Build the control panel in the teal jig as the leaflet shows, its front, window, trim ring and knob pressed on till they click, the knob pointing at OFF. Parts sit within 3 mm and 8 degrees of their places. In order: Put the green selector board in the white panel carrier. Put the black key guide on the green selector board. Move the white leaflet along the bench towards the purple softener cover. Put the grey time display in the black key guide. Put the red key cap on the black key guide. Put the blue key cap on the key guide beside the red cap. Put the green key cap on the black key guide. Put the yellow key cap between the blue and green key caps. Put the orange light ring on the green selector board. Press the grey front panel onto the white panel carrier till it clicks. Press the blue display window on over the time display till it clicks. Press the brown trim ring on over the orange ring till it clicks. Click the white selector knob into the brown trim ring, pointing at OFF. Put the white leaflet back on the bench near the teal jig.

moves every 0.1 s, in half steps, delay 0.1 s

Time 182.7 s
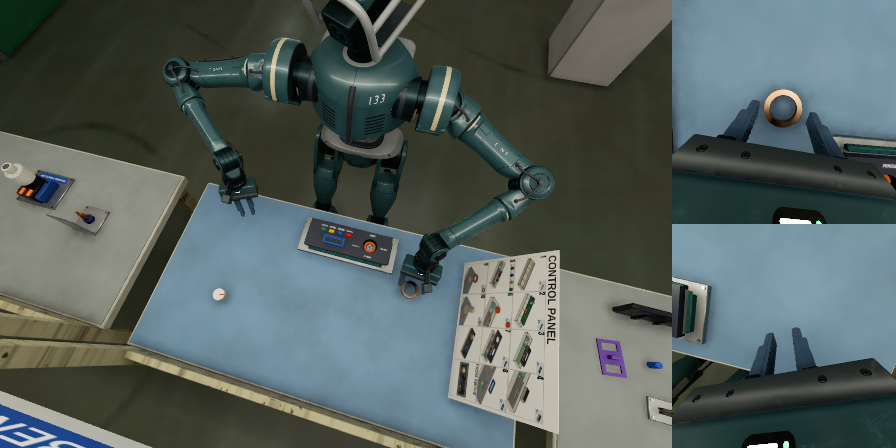C567 R417745362506594466401500484024e378676444 L553762303488595470407500537067e622689355

L500516494
L498508496
hold
hold
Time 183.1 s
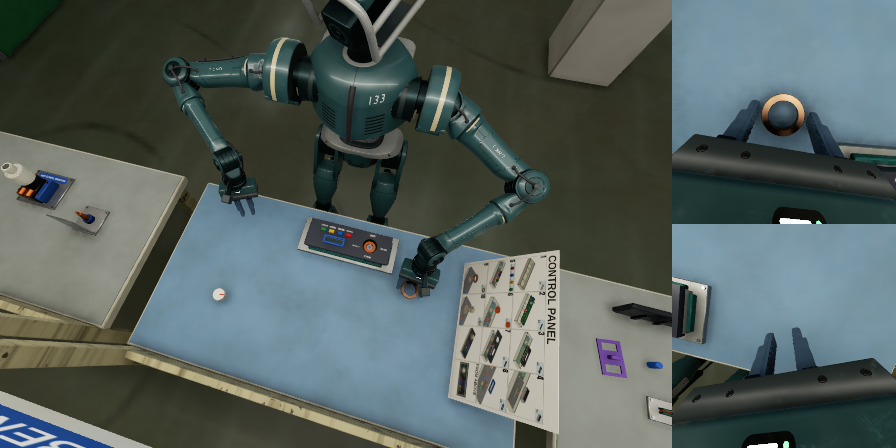C567 R417744362506594466401500484024e378676444 L552767301488595470407500537067e620691354

L502500500500500500482
hold
L500502500
hold
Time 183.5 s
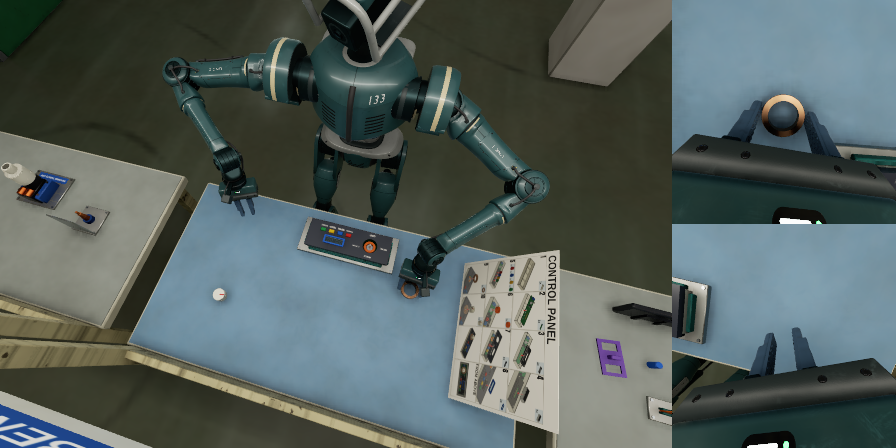C567 R417745362506594466401500484024e378676444 L552767301488595470407500537057e620691354

hold
hold
L500480500500500500504
L498454502500502500500
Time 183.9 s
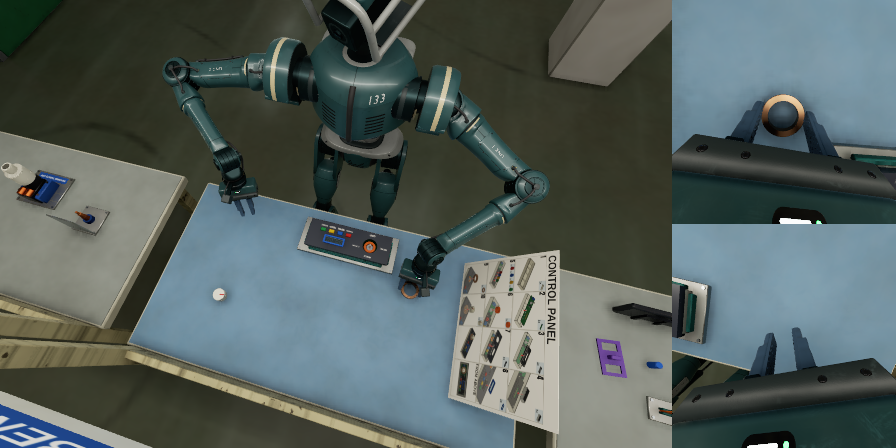C567 R417744363506594466401500484024e378676444 L552767301488595470407500537056e620691354

L492426506500510500500e514466501
L483416517500518500500e514462501
L464434538500522498500
L444462562500524498500
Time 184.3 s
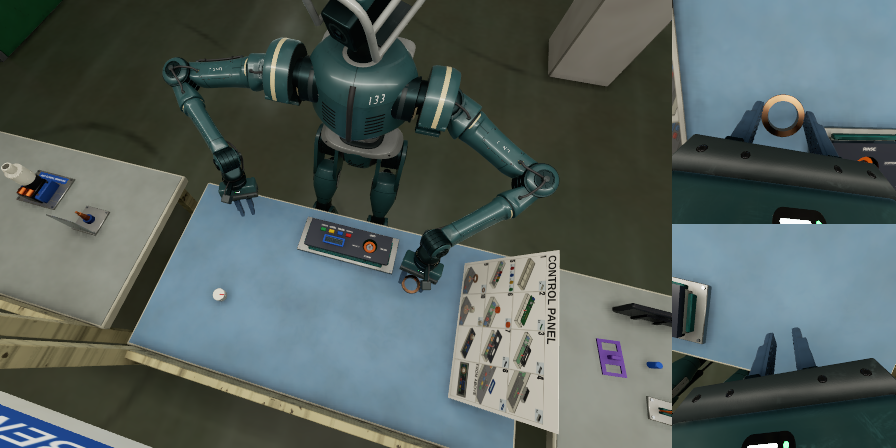C567 R417744362506594466401500484024e378676444 L550752304485595471411500545056e623685355

L430484574500526500500
L427496577500526500500
L427502577502526500500
L427502579502524500500
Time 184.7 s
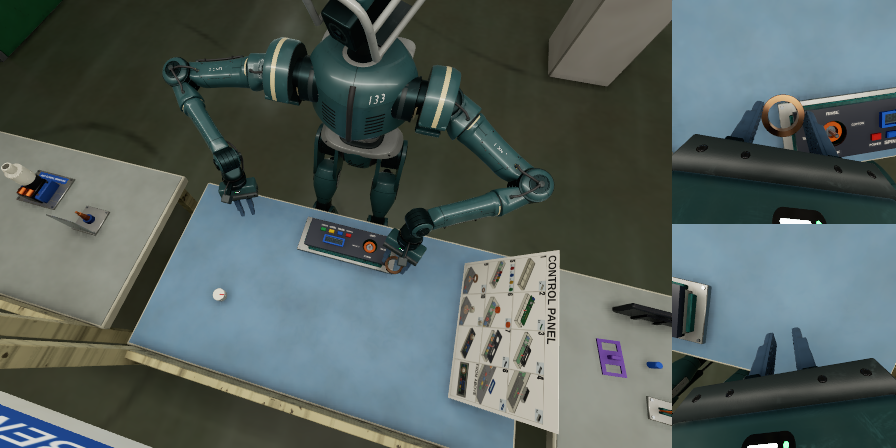C567 R417744363506594466401500484024e378676444 L536749319481595474421501561056e620686352

L429506577500522500500
L434512570500518502500e452526471
L455524549e463524482
L477530523
